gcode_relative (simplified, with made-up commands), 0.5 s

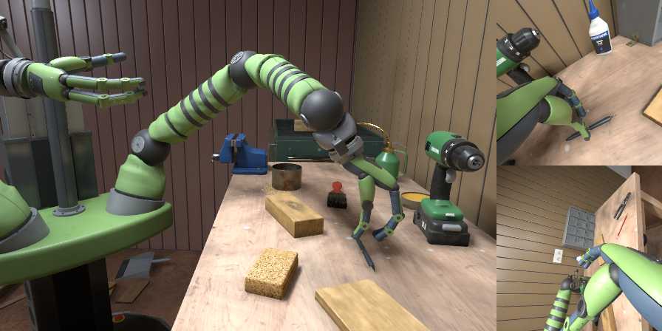R 478 -15 348, 31 94 12, 89 -24 -37, 118, tips 15 -28 141, 23 110 144, 6 110 144. L 768 305 47, -2 -7 -100, -74 -67 6, 26, tips 15 -21 147, 23 -62 144, 6 -62 144. Camera 1052 -286 335, -70 67 -24, 69 72 0

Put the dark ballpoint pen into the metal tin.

T2 G91 G1 X0.7 Y-4.9 Z-7.7 A0.0 B0.0 C0.0 S25.8
